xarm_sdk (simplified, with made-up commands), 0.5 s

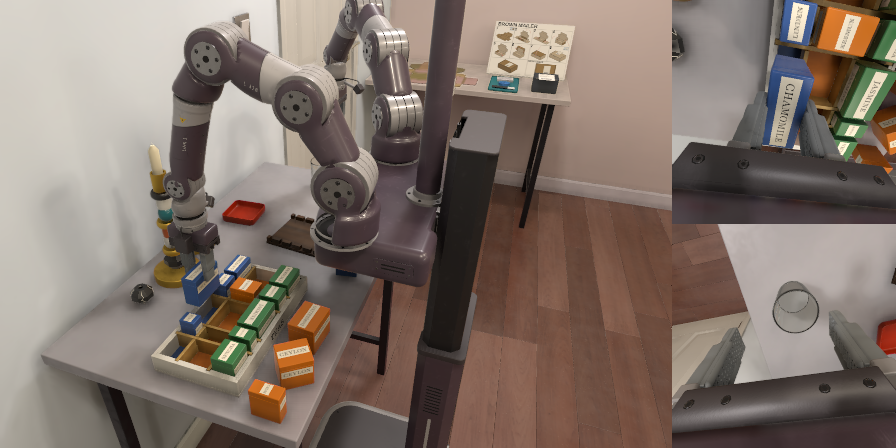R 352 -547 239, 0 0 -100, 0 100 0, 94. L 386 219 155, 0 0 -100, -100 1 0, 37. Base. Camera -190 919 813, 29 -80 -53, -94 -35 1
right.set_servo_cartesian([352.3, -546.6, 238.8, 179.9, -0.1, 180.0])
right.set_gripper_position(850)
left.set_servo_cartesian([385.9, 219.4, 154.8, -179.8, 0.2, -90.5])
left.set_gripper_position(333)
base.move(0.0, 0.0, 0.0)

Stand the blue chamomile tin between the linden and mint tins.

right.set_servo_cartesian([353.3, -546.1, 238.7, 179.9, -0.2, 180.0])
left.set_servo_cartesian([381.8, 216.7, 148.7, -180.0, 0.1, -89.4])
left.set_gripper_position(243)
